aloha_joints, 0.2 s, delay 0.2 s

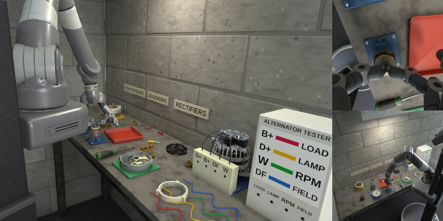R joints -52 36 -22 122 13 28 43, 455 224 83, 7 -5 -100, 82 -57 9, 5, tips 0 -18 158, 30 96 175, 0 11 161, -30 96 175. Torso joints 833. Base. Camera -317 -646 472, 82 51 -26, 53 -84 5
[-0.911, 0.622, -0.392, 2.132, 0.228, 0.484, 0.757, 0.04, 0.000, -0.018, 0.158, 0.030, 0.096, 0.175, 0.000, 0.011, 0.161, -0.030, 0.096, 0.175, 0.833, 0.000, 0.000, 0.000]

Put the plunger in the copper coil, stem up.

[-0.928, 0.596, -0.412, 2.136, 0.211, 0.512, 0.767, 0.24, 0.000, -0.032, 0.158, 0.030, 0.114, 0.165, 0.000, 0.029, 0.160, -0.030, 0.114, 0.165, 0.833, 0.000, 0.000, 0.000]
